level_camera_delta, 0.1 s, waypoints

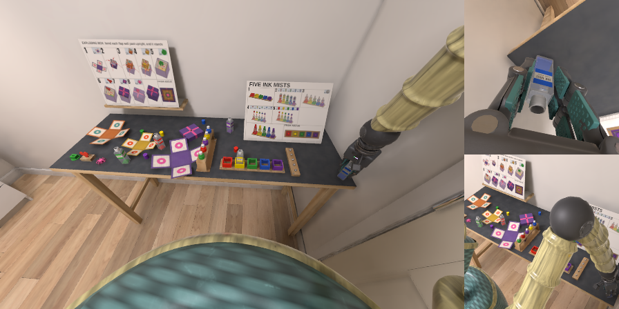R 483 508 398, 21 96 16, -58 0 82, 29. Camera 573, 0 73 69, 100 0 0

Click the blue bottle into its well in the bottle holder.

R500485500500502500490
